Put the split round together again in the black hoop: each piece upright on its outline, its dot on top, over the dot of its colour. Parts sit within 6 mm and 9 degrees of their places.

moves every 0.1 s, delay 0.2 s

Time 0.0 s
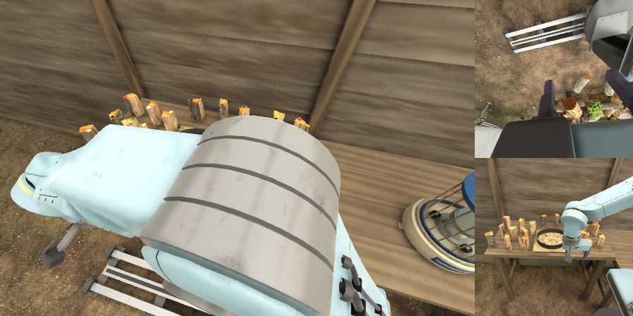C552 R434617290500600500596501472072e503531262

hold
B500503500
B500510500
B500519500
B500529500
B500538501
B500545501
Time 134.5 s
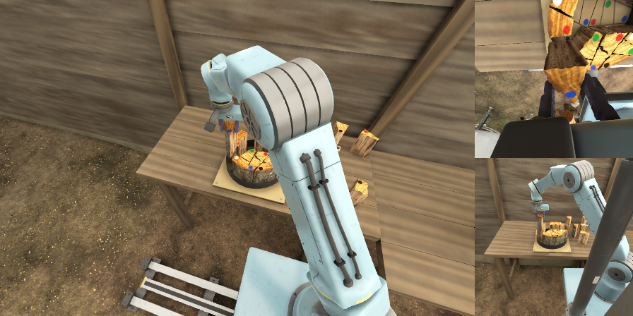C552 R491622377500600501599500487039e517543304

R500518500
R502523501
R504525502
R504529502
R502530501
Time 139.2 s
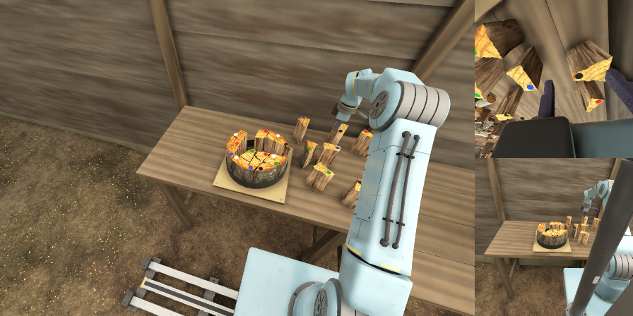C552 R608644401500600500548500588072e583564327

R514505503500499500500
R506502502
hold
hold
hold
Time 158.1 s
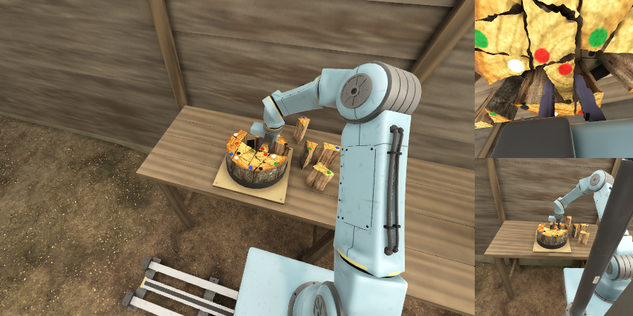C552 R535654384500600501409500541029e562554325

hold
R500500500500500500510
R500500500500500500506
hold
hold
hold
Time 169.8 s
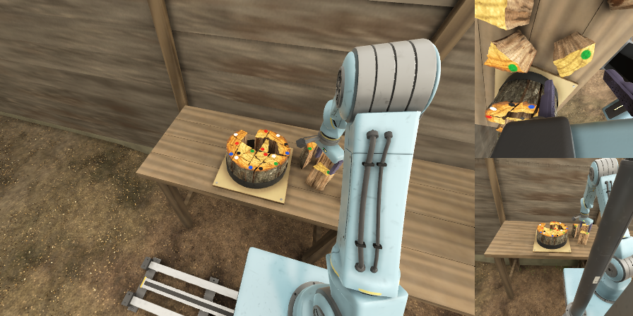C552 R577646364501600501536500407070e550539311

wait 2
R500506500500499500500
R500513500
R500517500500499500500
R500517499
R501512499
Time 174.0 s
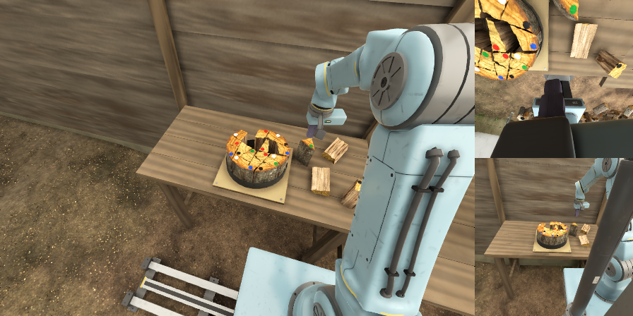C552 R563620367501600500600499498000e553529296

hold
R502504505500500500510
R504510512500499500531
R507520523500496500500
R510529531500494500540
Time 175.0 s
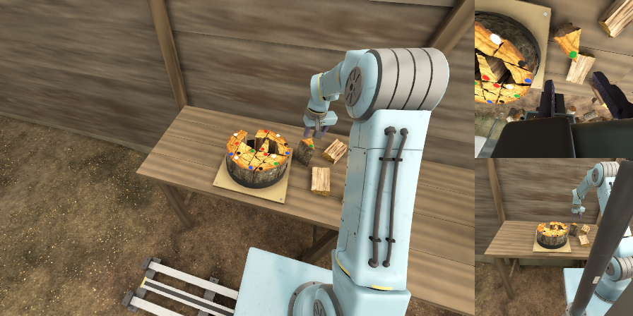C552 R569640386500600500599500512055e558545318

R503512506
R501505503
hold
hold
hold
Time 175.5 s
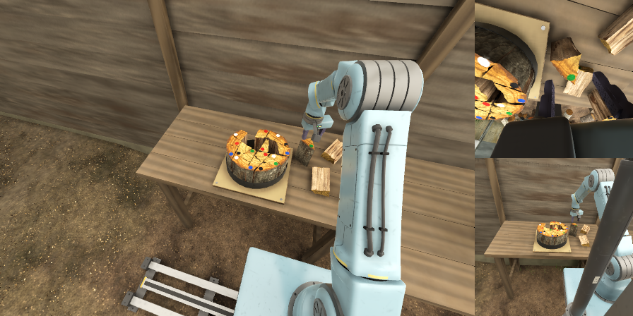C552 R571646389500600501599500514055e559550322

hold
R500506499500497500500
R499513499500494500500
R499519499
R500521500
R501517500
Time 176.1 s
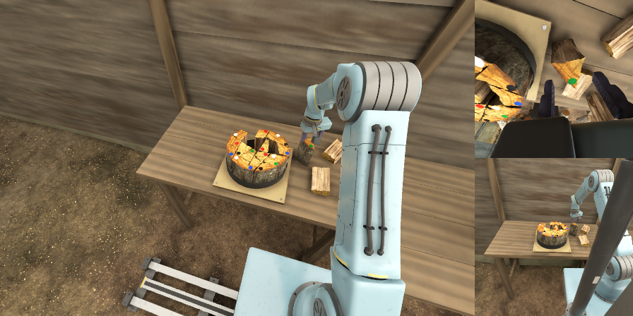C552 R570650389500600501598500519055e559551323

R502511501
R502506500
R502503501
hold
R501500500
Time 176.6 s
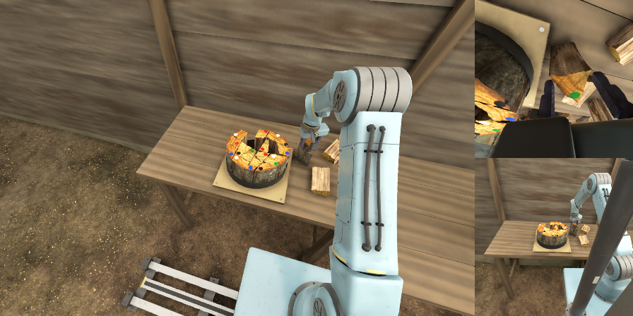C552 R571657389500600501598500519055e560555326

R501500500500500500460
R500500500500500500460
R500500500500500500460
R500500500500500500460
R500500500500500500490
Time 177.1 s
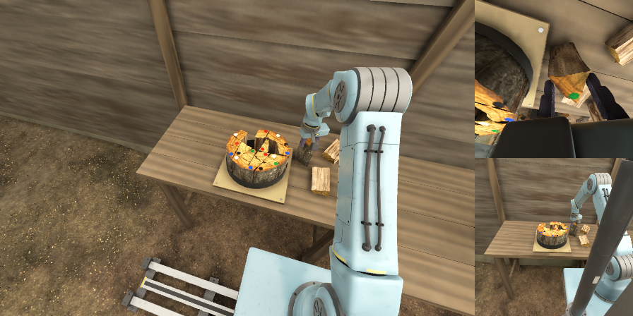C552 R571657389500600501598500519045e561555326

R500500500500500500490
R500500500500500500490
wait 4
R500492500
R500483500
R500468500
R499456501
R495448503500504500500
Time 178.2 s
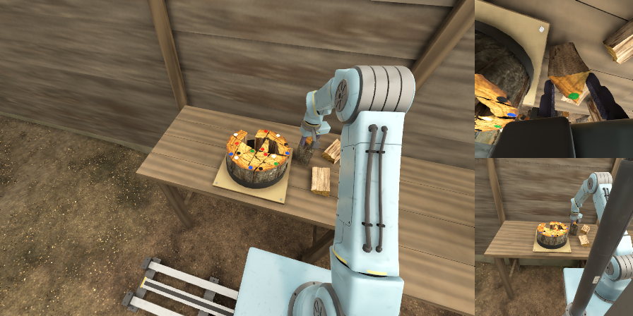C552 R571653389500600501598500519045e560553325

R489447505499510500500
R482454507499522500500
R477465510500534499500
R474477511500540500500
R472485512500542500500
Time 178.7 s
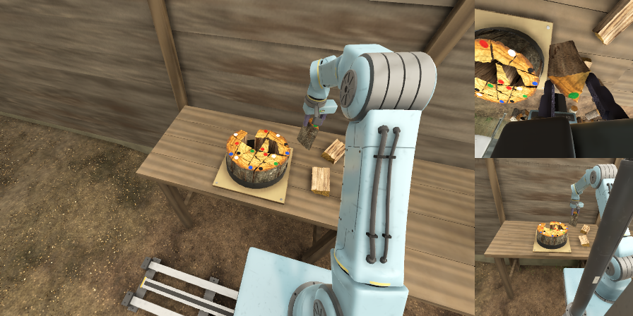C552 R567627391500600500600500500045e555545317

R471491512500543500500
R469496513500543500500
R470499514500543500500
R470501513500543500500
R470502513500543500500
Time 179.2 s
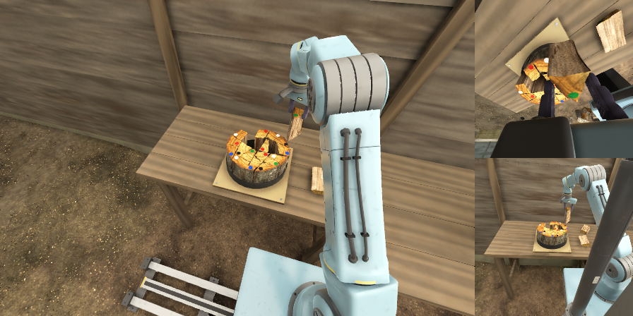C552 R550620399500600500565500424045e540549321

R469502513500543500500
R468502514500542500500
R466502515500541500500
R467503514501532500500
R471503513501520499500
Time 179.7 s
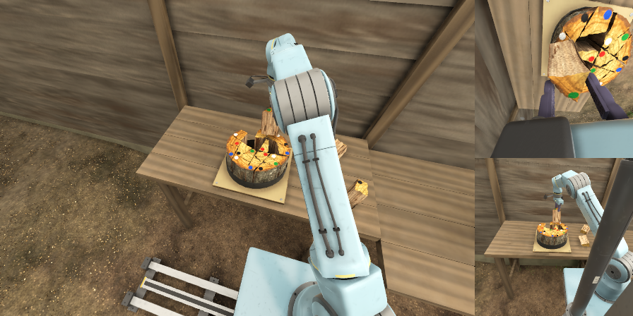C552 R534620405500600500497500400045e529558325

R479501509500510500500
R487500505
R495500502
R499499500500500500500
hold
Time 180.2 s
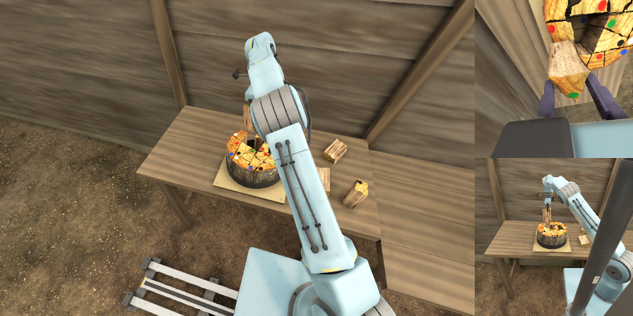C552 R521622411500600500463501407045e522568330

hold
R500500500
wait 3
R500502500501500503500
R499506500502500505500
R500512499
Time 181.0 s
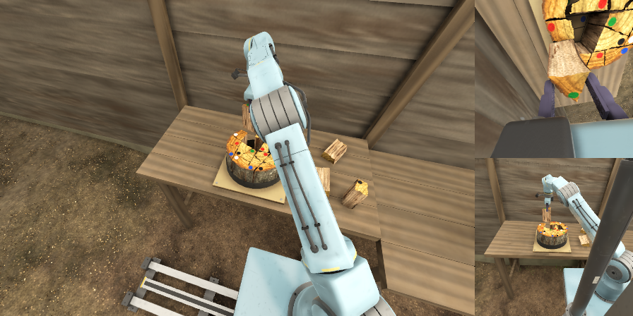C552 R521622412500600500463501407045e522568330

R500518499
R500523497500500501500e493503499
R501525495
R501527495
R501531497
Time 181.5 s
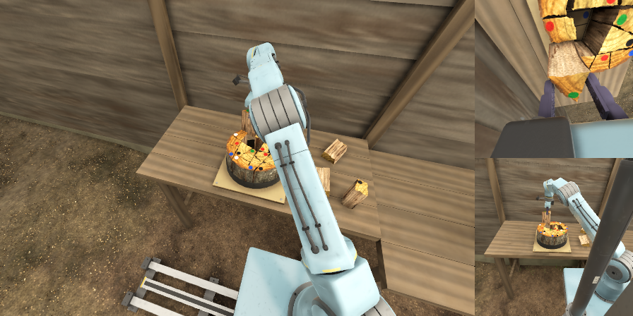C552 R521630411495600503462501407045e521568329

R501531499
R500528500
R500525501
R500521501
R500515501
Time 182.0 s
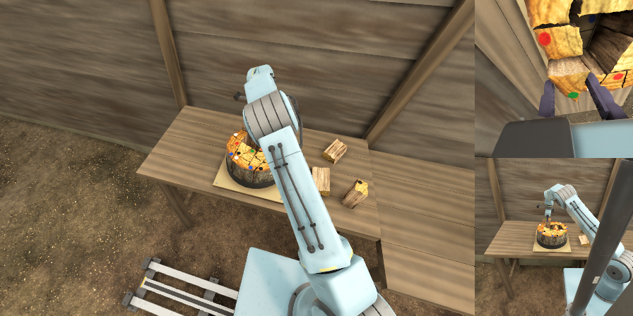C552 R521647410495600503462501407044e519573331

R500509501
R500505501
R500503501
hold
hold
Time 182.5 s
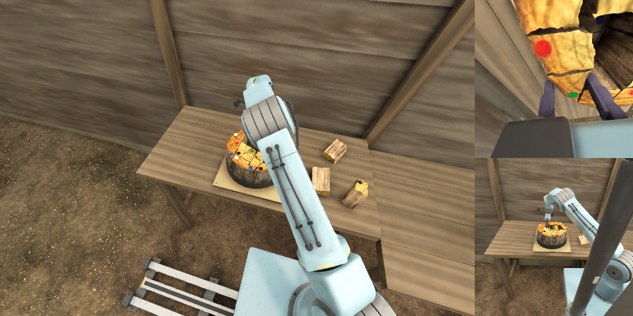C552 R521654411495600502462500407044e519576333

R500501500501500499510
R500501500501500499507
hold
hold
hold
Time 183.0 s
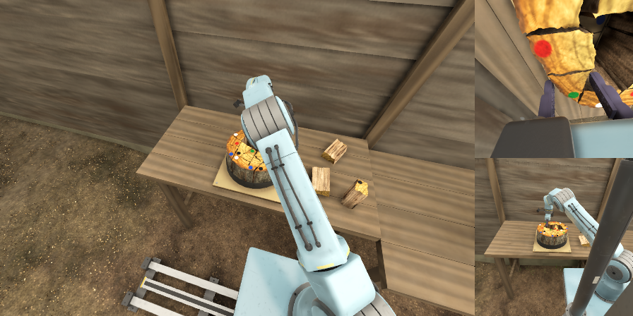C552 R521654411496600503462501407051e518576332

hold
R500499501
R500495502
R501483501
R504471498500500500508
R517469490500502500500
R533475482500505499515
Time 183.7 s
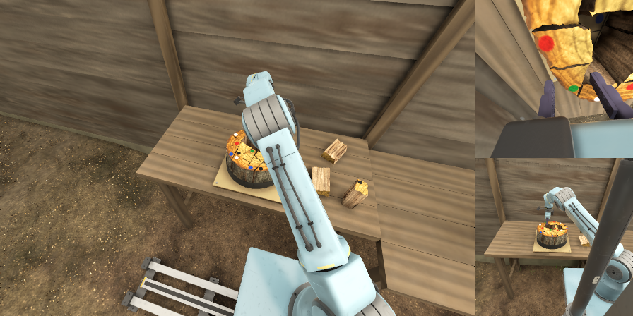C552 R521649411496600503462501407052e519575332

R544484476501513496500
R547493473502521494507
R548498472502528491500
R548499472501533489500
R549499472500536488500
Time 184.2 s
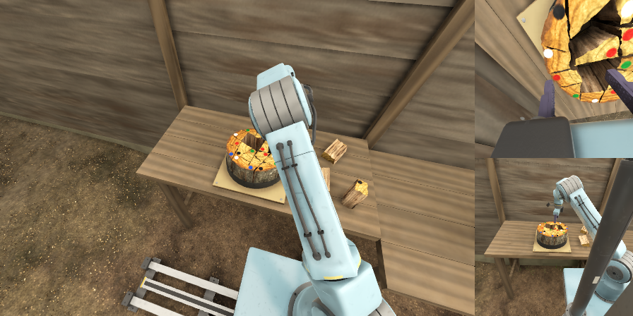C552 R541640399503600505442506419072e521560324

R549500472499536489500
R549500471497536489500
R548499470495536489500
R547500470494536490500
R546501470493535491500
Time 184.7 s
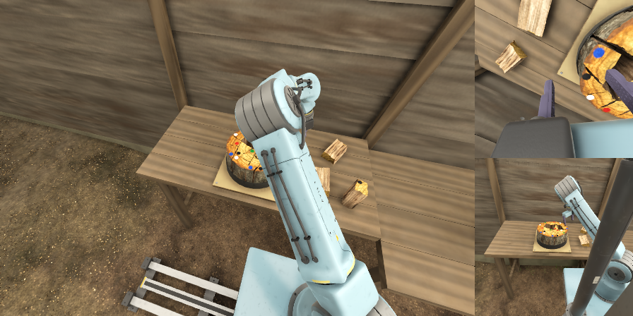C552 R571639381526596490405523480072e515562322

R544508472493530492500
R540516475494525494500
R526526483496516497500
R511531492498508499500
R502526498499503499500
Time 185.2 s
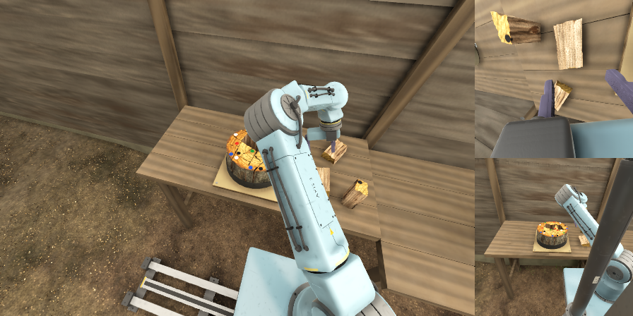C552 R592646367525590466410535525072e521574333

R501516500
R500508500
hold
R499500500
hold
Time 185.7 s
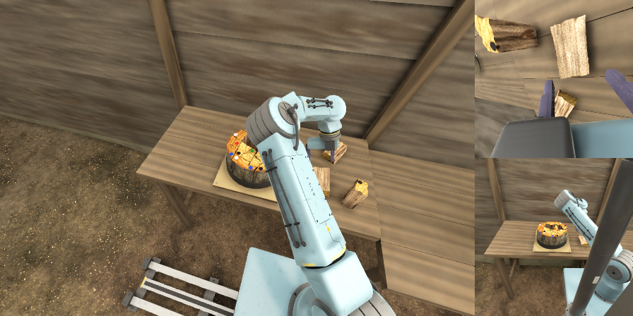C552 R593654367525590464411536527072e522579335

hold
hold
R502506499
R504513498
R506518497
R506520496
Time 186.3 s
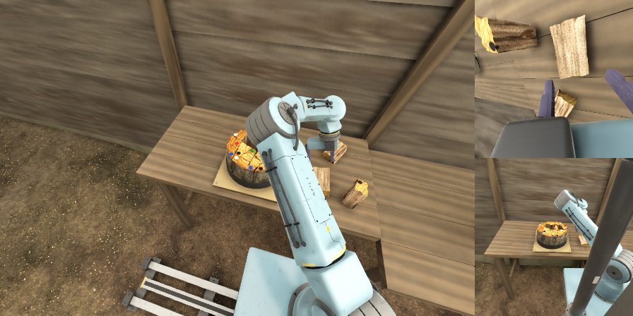C552 R593655366525590464411536527072e522579336

R506521496
R507522496
R507522496
R507521497
R506517498
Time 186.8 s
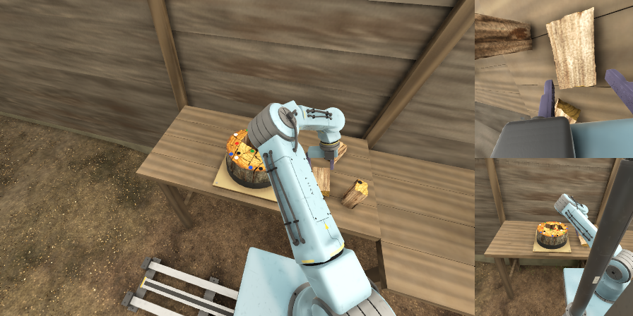C552 R596666364525590464411536527072e523586339

R504512499
R502506499
hold
hold
hold
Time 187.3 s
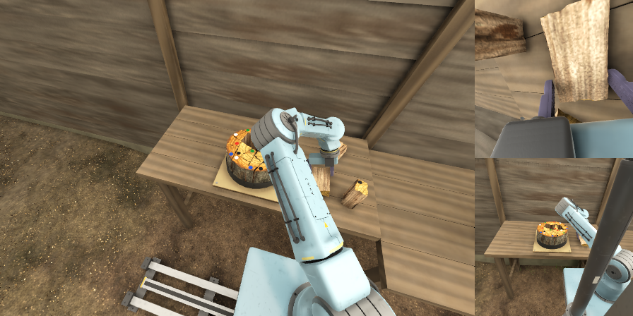C552 R599674363525590464411536527072e525591341

R499500500
R498501500500500500460
R499501500500500500460
R500500500500500500460
R500500500
hold
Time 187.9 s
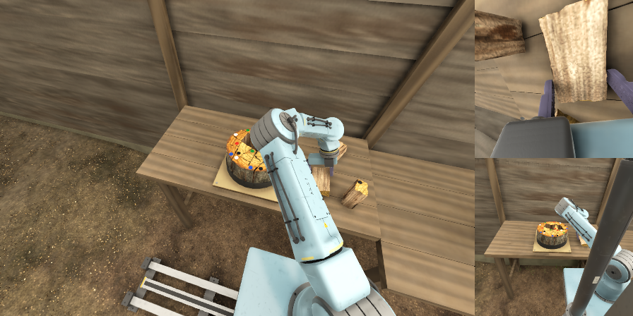C552 R598674363525590464411536527072e525591341

hold
R500500500500500500460
R500500500500500500490
R500500500500500500490
R500500500500500500490
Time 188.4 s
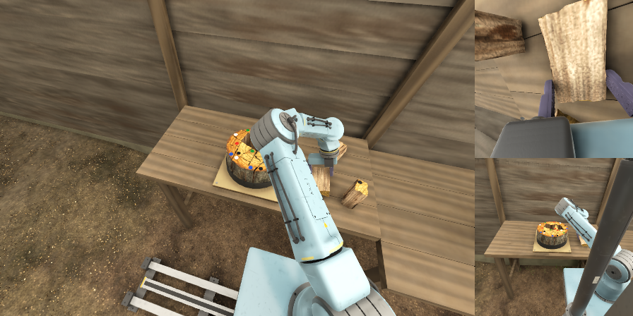C552 R598674363525590464411536527068e525591341

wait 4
R500500500500500501510
hold
R501500500500500500500
R501499500
R501500500500500502500
R502503500501500505500
R502505499502500507500
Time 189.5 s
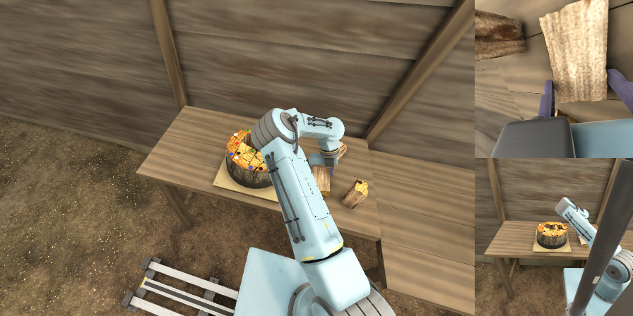C552 R599674363525590464411536527072e525591341

R502504499502500507500
R501503500502500506500
hold
R499501500
hold
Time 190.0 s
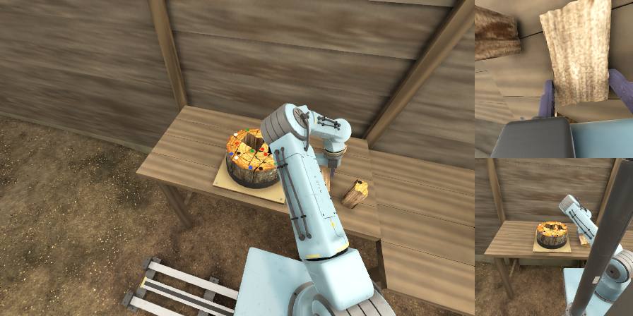C552 R600676363515593467407525528072e532588342

R499500500500500500460
R500499500500500500460
R500500500500500500460
R500500500500500500490
R500500500500500500490
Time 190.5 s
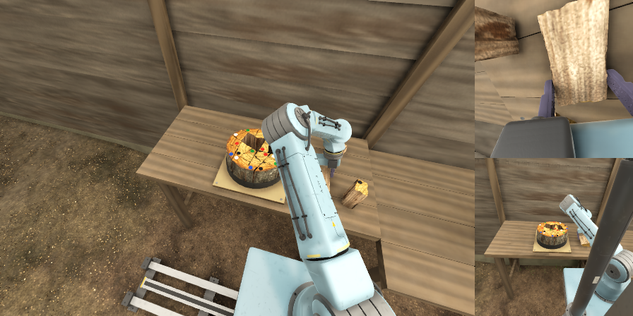C552 R599676363514593468407524528070e532588342

R500500500500500500490
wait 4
R500492500
R500483500501499500500
R500474501504495499500
R500469502508491499500
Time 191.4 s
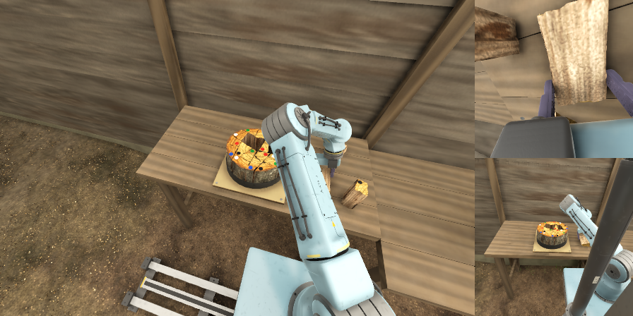C552 R599674363515594468407524528069e532585340

R501471503512488500500
R501478504515485500500
R500484506516483500500
R499486507516482501500
R498487509517482503500
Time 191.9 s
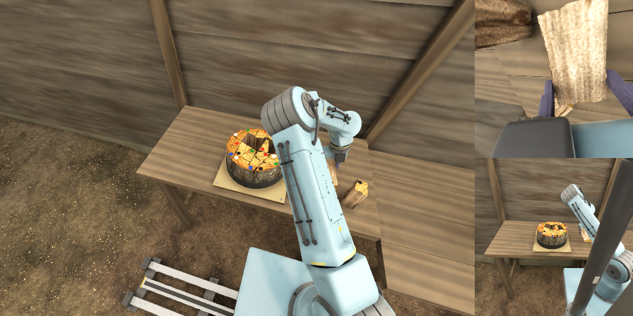C552 R600660365520598492403521512069e531566331

R497488511517483504500
R497490512516483505500
R496491513516482505500
R496492513515482506500e550480481
R495493514514483507500e546488486
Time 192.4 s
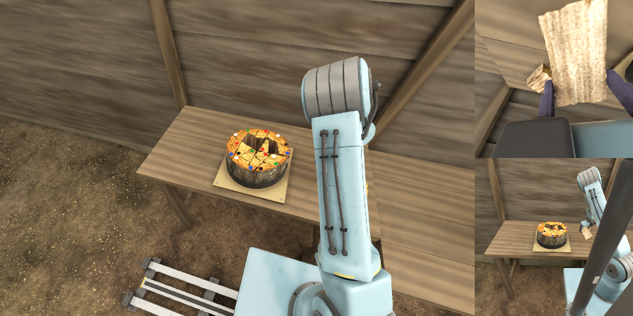C552 R598655370513596525402517488069e546549321

R494496515514483509500e542496491
R493496515515482510500
R494497515514482510500
R494497515514482511500
R494498515513482512500
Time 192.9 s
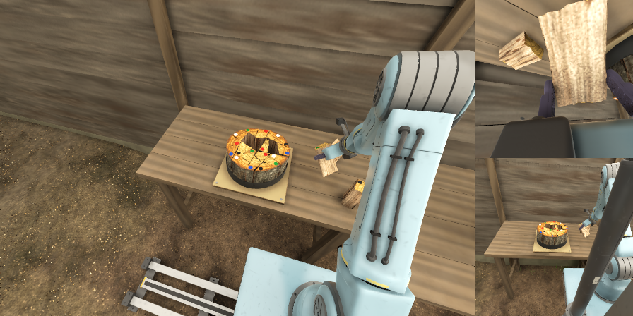C552 R595651379485583554410512458069e573544314

R493498514512482513500
R493498513511482513500
R493498512511482514500
R493498512510482515500
R494499512509482515500
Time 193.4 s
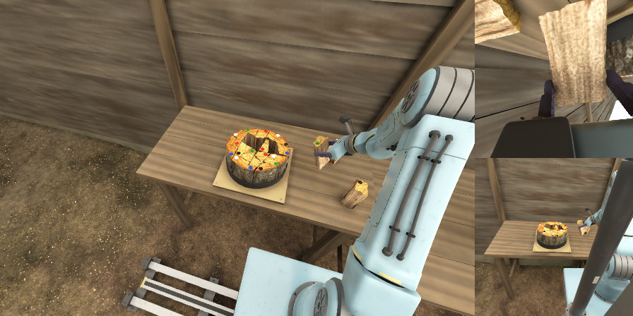C552 R592650386454565560425507434069e587551316

R494501513508482515500
R495505513507483515500
R495514509506485514500
R497522505504489511500
R498521503502494507500
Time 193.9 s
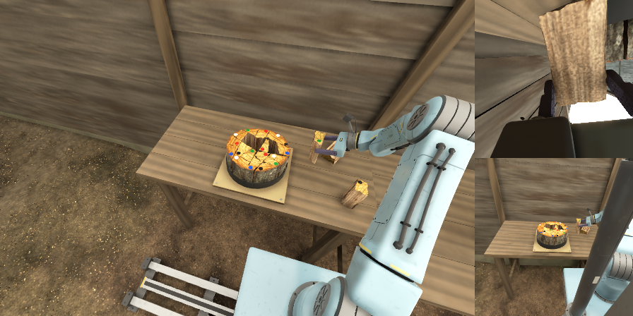C552 R589651393418535545453502412069e606575323

R499514501
R499507499
hold
hold
R500500500
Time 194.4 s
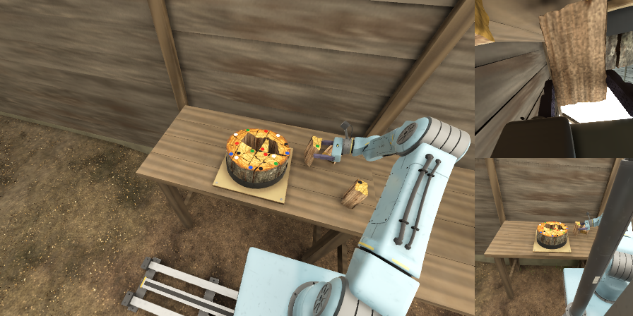C552 R588659394412527539459501409069e610585325

hold
R500500500500499500500
hold
hold
R499504500500501498500
R499509499499502496500
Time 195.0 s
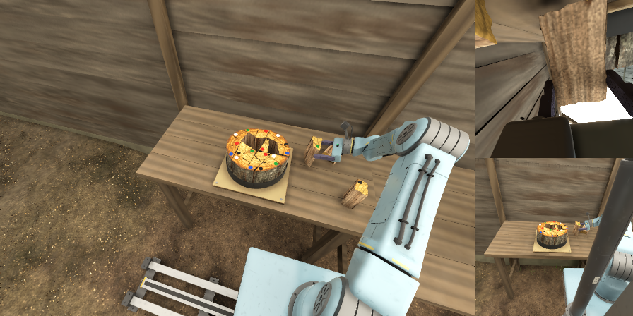C552 R588659394412527539460501408069e610585325

R500508499499501497500
R500504499
R500503500
hold
hold
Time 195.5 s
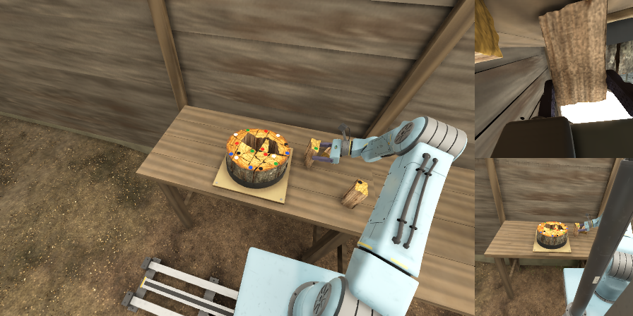C552 R588662394414531540459502409069e609585326

R500502499501500499510
hold
hold
hold
R509499497
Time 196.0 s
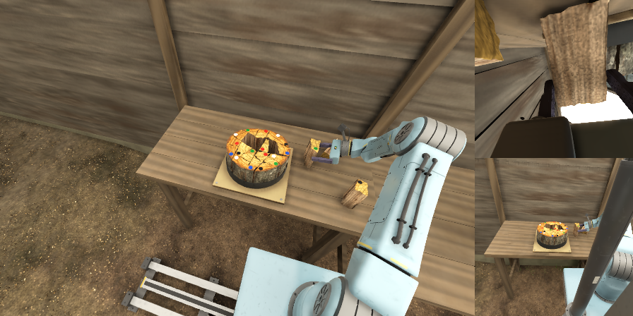C552 R588663394414531540459502409072e609585326

R515495495
R512484496
R504472499
R500462500
R499457500500499499496
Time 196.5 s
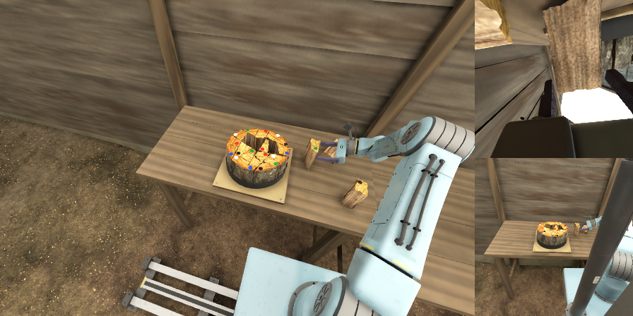C552 R592658392414531540459503409072e610583324

R495463498498494496500
R490475496497488492492
R488488495496478485500
R488498493496470478497
R489504494498467475500
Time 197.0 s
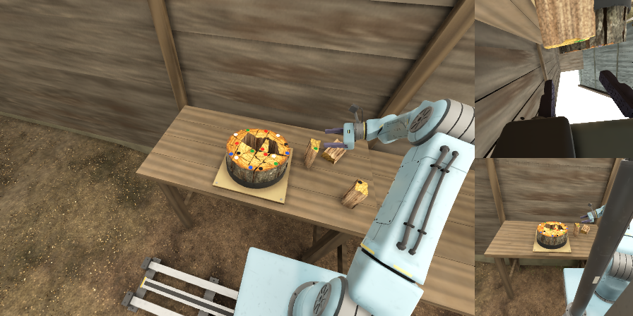C552 R589640391413544522477503403064e603569322

R491504494501466475497
R493504494504466475500
R493505495507466476496
R493504496510466477500
R494504498513466478497
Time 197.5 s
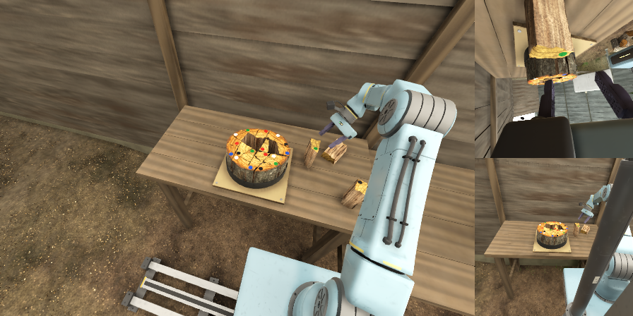C552 R584641387444580478540502408055e588568329

R494504499516466480500
R493504500519465482496
R492504501520467485500
R490505502520469488496
R490506501515478493500
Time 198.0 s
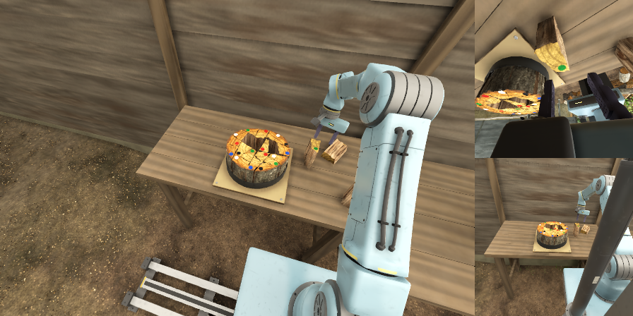C552 R581643387488598483584501446048e575557326

R493506500508489497500
R497505500504495499500
hold
hold
hold
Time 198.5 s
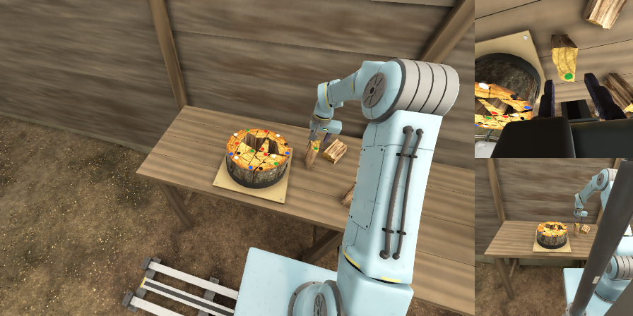C552 R577646387500600501596500473044e570549320

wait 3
R501500500
R501501500
R501501500
hold
hold
